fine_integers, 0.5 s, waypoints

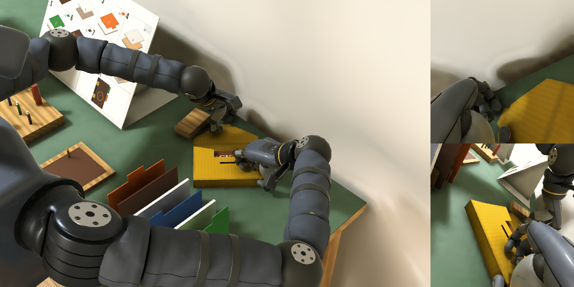R 552 -146 16, 1 22 -97, 2 97 22, 24, tips 16 20 106, 16 74 107, 6 43 74, -10 40 66, -21 39 59. L 651 28 -3, -5 -2 -100, -99 -15 5, 14, tips 17 -27 107, 17 -67 107, 6 -43 74, -10 -40 66, -22 -39 60. Camera -185 -735 1033, 52 50 -69, 68 -73 -1
55178,-14607,1597,269,31168,3547,2387,1640,1968,10642,1646,7369,10732,618,4341,7381,-984,4014,6604,-2131,3910,5943,65054,2754,-348,23460,-20194,-465,1370,1670,-2660,10657,1724,-6740,10727,625,-4320,7402,-982,-4009,6589,-2155,-3922,5954

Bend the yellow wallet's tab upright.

55217,-14753,1171,304,31197,3484,2306,1641,2068,10642,1646,7268,10930,619,4342,7392,-986,4015,6613,-2125,3912,5962,64280,2135,-505,23618,-20278,-295,1408,1675,-2659,10658,1725,-6825,10773,625,-4323,7396,-985,-4009,6665,-2132,-3910,6019
